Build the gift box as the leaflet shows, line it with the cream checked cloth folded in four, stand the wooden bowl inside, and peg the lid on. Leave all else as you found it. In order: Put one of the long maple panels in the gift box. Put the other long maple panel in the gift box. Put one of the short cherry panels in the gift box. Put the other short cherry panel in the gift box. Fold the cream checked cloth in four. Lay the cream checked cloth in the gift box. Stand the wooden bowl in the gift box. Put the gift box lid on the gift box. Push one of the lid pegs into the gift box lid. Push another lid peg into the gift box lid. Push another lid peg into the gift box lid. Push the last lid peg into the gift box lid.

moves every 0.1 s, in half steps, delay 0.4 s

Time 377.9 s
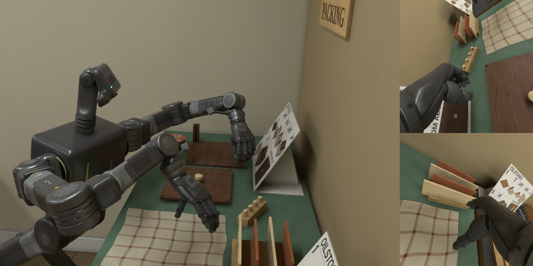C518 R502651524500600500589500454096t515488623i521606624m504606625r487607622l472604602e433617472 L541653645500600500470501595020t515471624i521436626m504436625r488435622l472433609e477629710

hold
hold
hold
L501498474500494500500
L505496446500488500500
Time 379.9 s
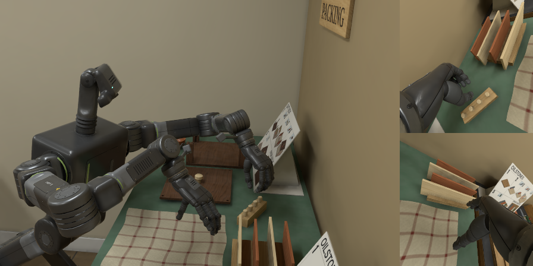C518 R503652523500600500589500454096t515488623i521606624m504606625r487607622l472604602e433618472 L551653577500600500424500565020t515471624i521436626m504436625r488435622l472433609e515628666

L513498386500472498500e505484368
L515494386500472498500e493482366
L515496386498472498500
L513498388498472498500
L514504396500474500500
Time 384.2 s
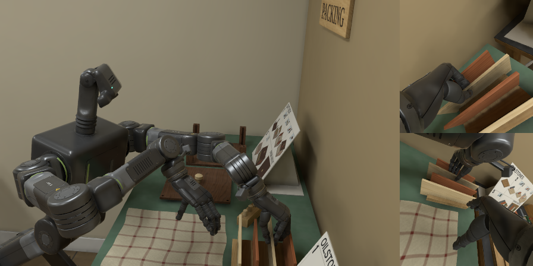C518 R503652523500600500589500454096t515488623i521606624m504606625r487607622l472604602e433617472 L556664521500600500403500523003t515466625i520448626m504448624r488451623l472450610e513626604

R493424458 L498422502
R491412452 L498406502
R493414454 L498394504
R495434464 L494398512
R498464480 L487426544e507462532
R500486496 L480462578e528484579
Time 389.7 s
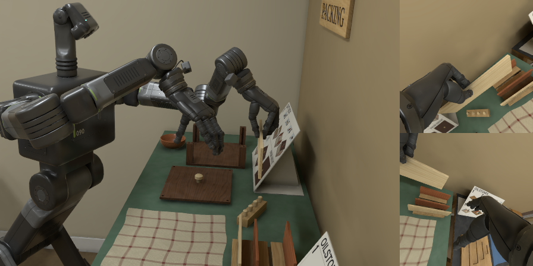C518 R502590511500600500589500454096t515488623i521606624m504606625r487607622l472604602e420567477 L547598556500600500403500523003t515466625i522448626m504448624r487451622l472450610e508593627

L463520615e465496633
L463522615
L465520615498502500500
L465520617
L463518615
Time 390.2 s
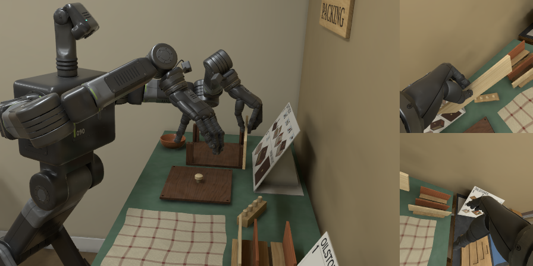C518 R502590511500600500589500454096t515488623i521606624m504606625r487607622l472604602e420567477 L540603586501600499403501524003t515466625i522448626m504448624r487451622l472450610e508593661

L463518615
L463520613
L465520613
L463520615
L463518613500502500500e344426574
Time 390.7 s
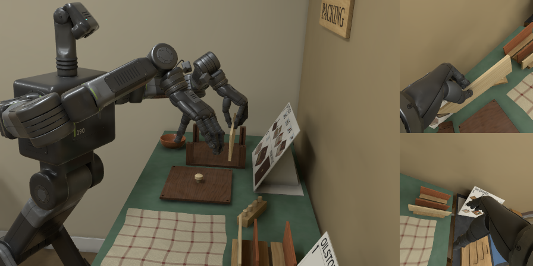C518 R502590511500600500589500454096t515488623i521606624m504606625r487607622l472604602e420567477 L532609615501600498403502525003t515466625i522448626m504448624r487451622l472450610e492594693

L465518615e343430552
L467518613e349442533
L465518613500500498500e358458517
L465518613
L467520615
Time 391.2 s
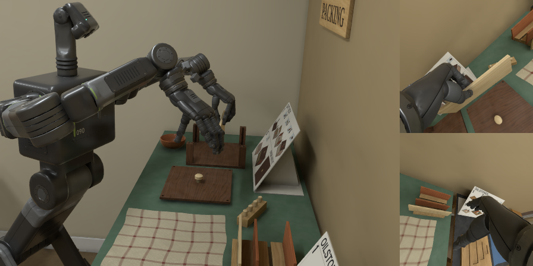C518 R502590511500600500589500454096t515488623i521606624m504606625r487607622l472604602e420567477 L523616647501600498403501526003t515466625i522448626m504448624r487451622l472450610e451577720

L467522615500500500500
L467520613
L467520613500502500500
L467520613e438532493
L467520613
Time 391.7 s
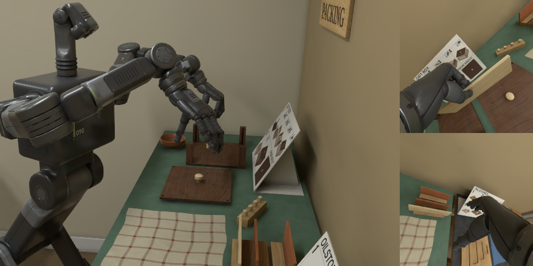C518 R502590511500600500589500454096t515488623i521606624m504606625r487607622l472604602e420567477 L515622676502600498403503526003t515466625i522448626m504448624r487451622l472450610e420570722

L465520613
L465522613
L466520609500502500500
L469520611
L468520609
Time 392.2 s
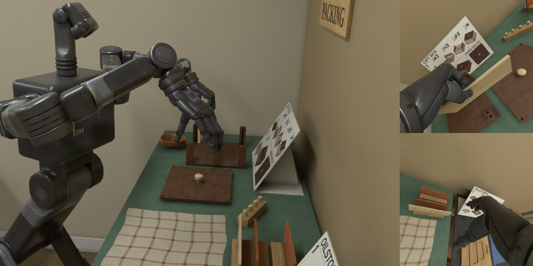C518 R502590512500600500589500454096t515488623i521606624m504606625r487607622l472604602e420567477 L507628705502600497404503527003t515466625i522448626m504448624r487451622l472450610e405577721

L470522601
L478526575
L487528544502502500500
L494520518
hold
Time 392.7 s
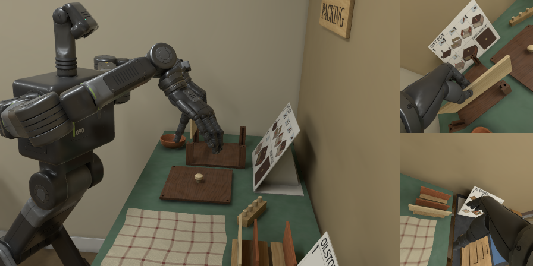C518 R502590512500600500589500454096t515488623i521606624m504606625r487607622l472604602e420567477 L500633731503600496404504527003t515466625i522448626m504448624r487451622l472450610e402585720

hold
hold
hold
hold
Lt500480493i499506498r501505498
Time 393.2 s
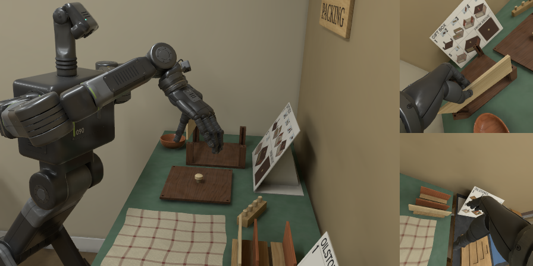C518 R502590512500600500589500454096t515488623i521606624m504606625r487607622l472604602e420567477 L496639743503600497404504528003t515466625i522448626m504448624r487451622l472450610e403589721

L502496494
L504496492
hold
hold
hold
L508500500500496502500
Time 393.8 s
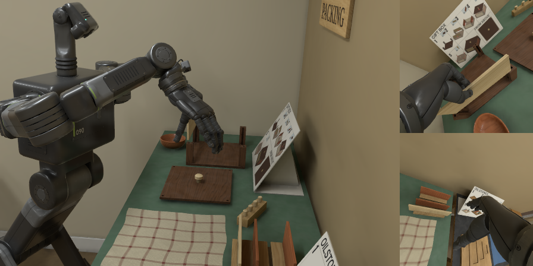C518 R502590512500600500589500454096t515488623i521606624m504606625r487607622l472604602e420567477 L496639742503600497404503528003t515466625i521447626m504448624r487452622l472450610e403589721

L512502502500492504500
L512502502
hold
hold
L500496496
hold
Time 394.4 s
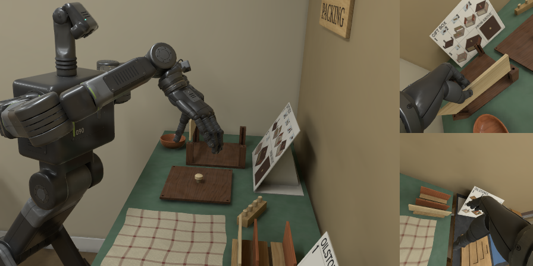C518 R501590512500600500589500454096t515488623i521606624m504606625r487607622l472604602e420567477 L498639743501600497403502525003t515466625i521447626m504448624r487452622l472450610e404588721

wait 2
L500500498502500502500
L500502498
hold
L502500496500502500500
L502504496
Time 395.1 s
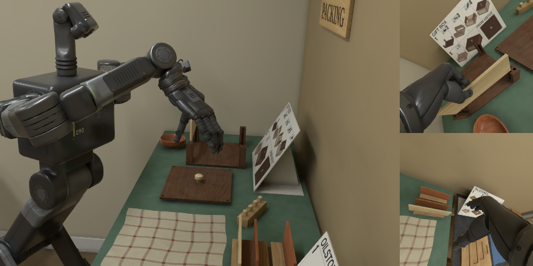C518 R502590512500600500589500454096t515488623i521606624m504606625r487607622l472604602e420567477 L498640743501600497403502525003t515466625i521447626m504448624r487452622l472450610e405588721

L500512496
L500516498
L500516498
L502508498
hold
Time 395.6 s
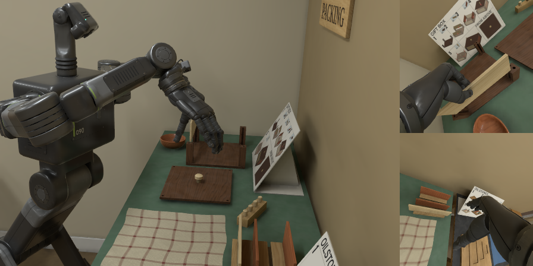C518 R502590512500600500589500454096t515488623i521606624m504606625r487607622l472604602e420567477 L498641743500600498403501526003t515466625i521447626m504448624r487452622l472450610e405588722

hold
hold
L500518496
L500542498
L500562498
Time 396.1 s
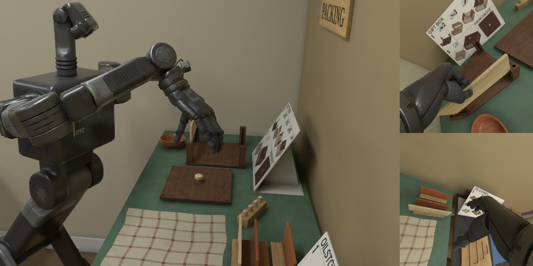C518 R502590512500600500589500454096t515488623i521606624m504606625r487607622l472604602e420567477 L498644743500600498403501526003t515466625i521447626m504448624r487452622l472450610e405590722

L500566498i499508497m501502498r501504498
L500560496
L500548498
L500530498
L500518496
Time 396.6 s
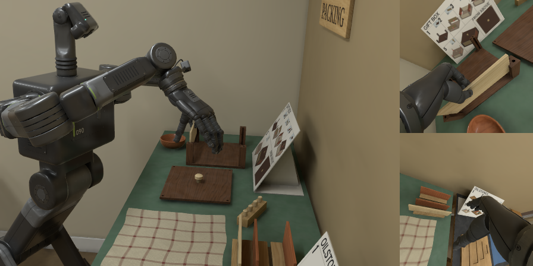C518 R502590512500600500589500454096t515488623i521606624m504606625r487607622l472604602e420567477 L498654743500600497403501526003t515466625i521447626m504448624r487452622l472450610e406593722

hold
L500500498
hold
hold
hold
